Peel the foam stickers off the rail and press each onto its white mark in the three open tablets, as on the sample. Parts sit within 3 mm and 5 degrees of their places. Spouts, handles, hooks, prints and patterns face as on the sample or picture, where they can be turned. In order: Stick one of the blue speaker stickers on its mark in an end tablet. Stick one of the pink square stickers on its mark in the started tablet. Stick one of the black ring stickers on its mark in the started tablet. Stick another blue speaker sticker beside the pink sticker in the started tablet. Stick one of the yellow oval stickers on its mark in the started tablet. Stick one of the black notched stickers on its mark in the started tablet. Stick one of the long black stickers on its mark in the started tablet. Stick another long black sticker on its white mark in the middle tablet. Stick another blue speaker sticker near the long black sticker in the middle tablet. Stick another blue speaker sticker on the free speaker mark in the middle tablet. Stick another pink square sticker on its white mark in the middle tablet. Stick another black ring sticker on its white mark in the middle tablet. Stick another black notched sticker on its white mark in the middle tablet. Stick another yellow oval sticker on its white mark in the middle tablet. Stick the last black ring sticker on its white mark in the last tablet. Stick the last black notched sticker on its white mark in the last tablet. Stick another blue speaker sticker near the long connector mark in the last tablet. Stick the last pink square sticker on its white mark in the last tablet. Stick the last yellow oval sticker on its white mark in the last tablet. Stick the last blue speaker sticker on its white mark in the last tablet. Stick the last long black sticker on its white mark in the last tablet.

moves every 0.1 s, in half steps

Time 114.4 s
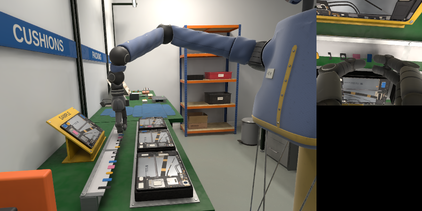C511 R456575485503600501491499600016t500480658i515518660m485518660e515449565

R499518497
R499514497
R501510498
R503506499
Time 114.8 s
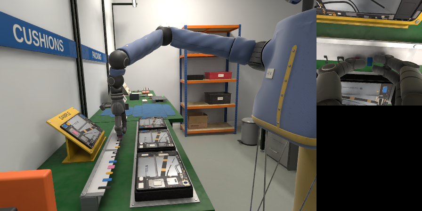C511 R455579485503600501491499600016t500480658i515518660m485518660e514452564

hold
hold
Rt500506500i500495500m500495500
hold
Rt500505500m500495500
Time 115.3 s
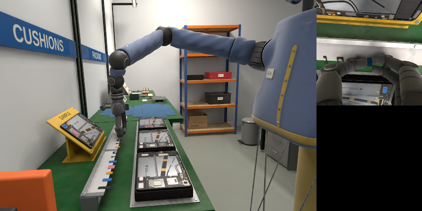C511 R455579485503600501491499600009t500484658i515515660m485515660e514452564

Rt500503501i500501501m500499500
Rt500499500i500499500m500499499
Rt500500499m500498499
R503496499
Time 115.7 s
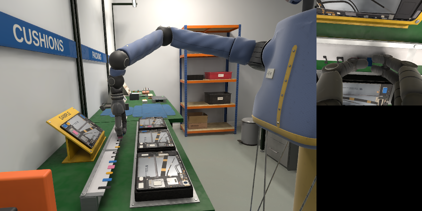C511 R455579485503600501491499600007t500485658i515515660m485515660e514452564

R503488499i500498500m500497499
R507480494500506500500m500498499
R514476486499516502500t500501499
R525476469499534502500t500502499
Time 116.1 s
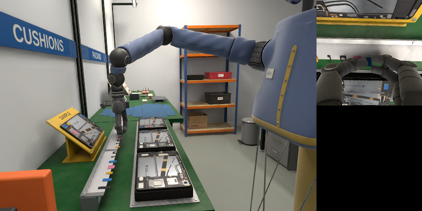C511 R456576484502600500497500600007t500484658i515514660m485514660e515451565

R538480453500558500500
R547486441500572500500
R550490438500574500500
R550492438500576500500
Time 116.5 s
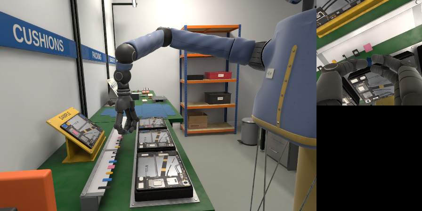C511 R466573472501600499545500589007t500485658i515514660m485514660e513454564

R550494440500576500500
R550494440500574500500
R548494439502574501500
R548496437502576501500
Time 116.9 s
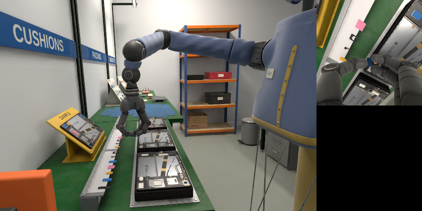C511 R476572459500600500587500549007t500485658i515514660m485514660e510458558

R547496441500572500500e485512462
R534498458500552500500e493488469
R522498477500530500500e499474476
R511496489500514500500e501484487
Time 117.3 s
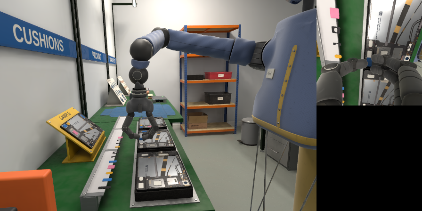C511 R484572450499600500599501511007t500485658i515514660m485514660e508456550

hold
R501498498
hold
hold
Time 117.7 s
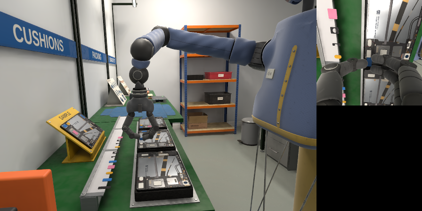C511 R484572450499600500600501509007t500485658i515514660m485514660e508455550

R503500499
R501510503e501492498
R500522506e503482493
R499526508501500498500e501494498
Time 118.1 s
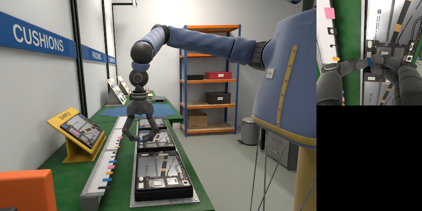C511 R483576451500600500600500509007t500485658i515514660m485514660e509453549

R499528508e497514503
R500522506
R500516504
R502510501
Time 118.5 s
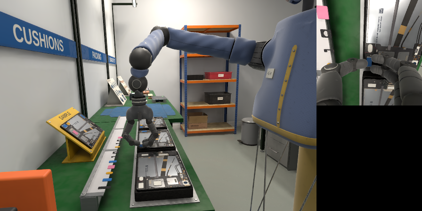C511 R483581452501600500600499509007t500485658i515514660m485514660e508455549

R503506499
hold
hold
Rt500501500m500499500
